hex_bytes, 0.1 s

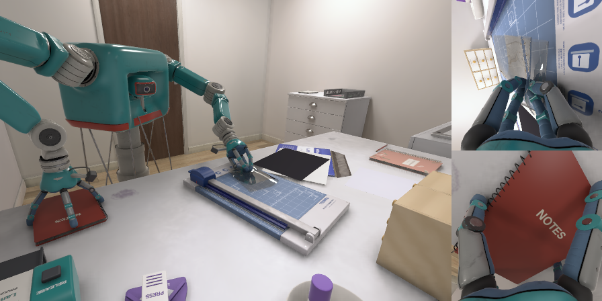R -418 367 529, 2 100 1, -76 2 -64, 126, tips 0 -79 120, 99 0 106, 0 80 118, -98 0 106. L 81 342 758, 42 53 -74, -80 60 -2, 0, tips 0 5 123, 8 0 124, 0 -9 126, -5 0 123. Camera 376, 0 34 94, 100 -1 0

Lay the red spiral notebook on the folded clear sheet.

80F7FD7CF800800800000800800800800800800800800800800800800800800800800800800FFF800800800800800800800800800800800800
